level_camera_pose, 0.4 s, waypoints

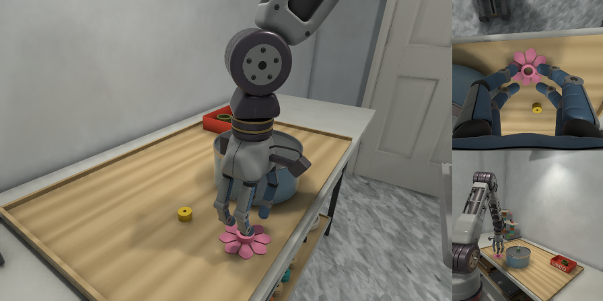R 40 299 363, 1 100 1, -59 1 -81, 31, tips 18 -23 147, 18 23 147, -18 23 147, -18 -23 147. Base. Camera 362, 1 44 90, 100 -1 0
R510575341501600501441501419031t500500500i500500500m500500500r500500500 B500500500

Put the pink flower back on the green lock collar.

R510577341500600500444500417030r500499500
